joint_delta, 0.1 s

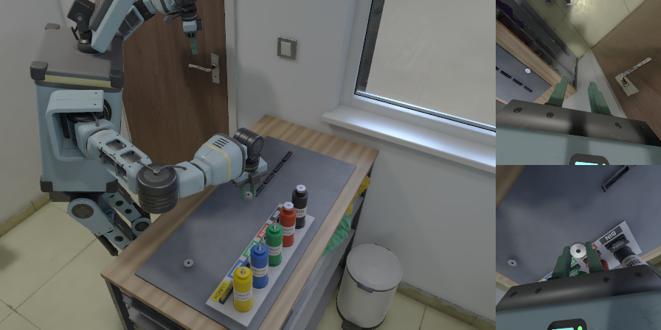R joints 97 64 -88 100 -94 86 -73, 466 -378 134, 1 1 -100, 95 33 1, 27. L joints 124 56 -81 113 107 -105 51, 404 267 358, 8 -1 -100, 17 99 0, 39. Torso joints 491. Base. Camera 242 -1277 1025, 18 75 -64, 97 -24 0

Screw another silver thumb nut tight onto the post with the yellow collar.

R506557512497508516399494 B500500500
